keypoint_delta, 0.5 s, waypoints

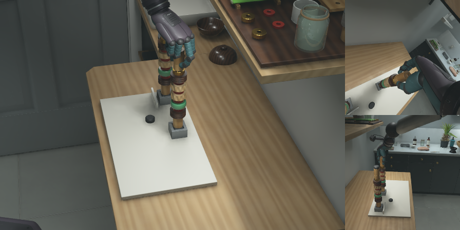R 23 798 1247, 0 100 2, 74 2 -67, 20, tips 14 28 124, 25 62 126, 7 64 125, -10 43 56, -22 42 51. Base. Camera 1061, 0 62 79, 100 -1 0

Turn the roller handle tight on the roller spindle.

R499499505524500493480499498t503523492i497488496m499490496r500500500l500500500 B500500500
